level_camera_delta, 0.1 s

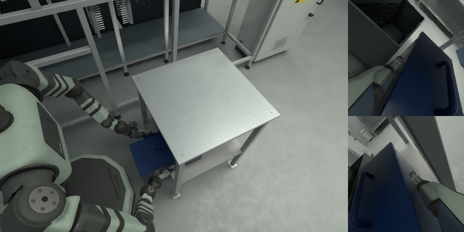R -25 1024 389, -17 21 96, 83 56 3, 20, tips 46 87 63, 23 119 83, 4 122 93, -15 122 82. L -66 1018 488, 71 19 -68, -50 -54 -67, 21, tips 47 -87 63, 22 -118 85, 4 -123 92, -14 -116 87. Camera 1172, 3 84 55, 100 -3 0

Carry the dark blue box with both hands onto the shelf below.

R498499501501499501501t500499500i500502497m498500501r500501498 L500499498499501500499t501500500i500498497m499500500r499497496
